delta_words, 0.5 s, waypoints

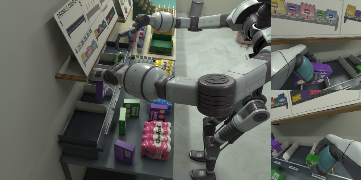R -43 790 1318, -5 74 -67, -99 3 10, 50, tips 21 23 153, 30 94 154, 6 93 154. L -146 752 918, 9 81 58, 99 0 -15, 31, tips 21 -32 153, 29 -84 154, 6 -84 155. Base. Camera 1089, 3 67 74, 100 -5 0

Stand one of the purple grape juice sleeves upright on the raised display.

R up 1 close 1t500500500i500500500m500501500 L left 3 down 17 tipaway 15 ccw 1 tipright 1 close 15t504464487i500523493m501512495 B500500500
